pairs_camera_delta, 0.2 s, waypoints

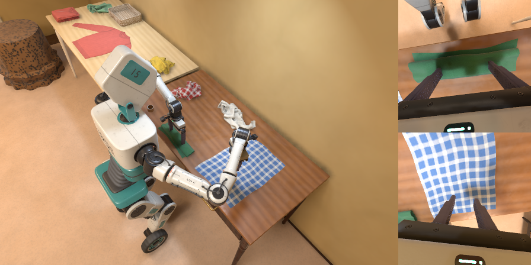R 190 173 1408, -4 64 77, 33 74 -59, 50. L -140 19 1673, -3 64 77, -59 -63 50, 128. Base. Camera 2118, 3 -64 -77

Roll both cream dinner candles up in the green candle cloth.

R: position x=+0 y=+0 z=+0 | L: position x=-8 y=+5 z=-2 rotation rx=-0.1 ry=-0.2 rz=+0.2 | base forward=+0 left=+0 turn_left=+0.0
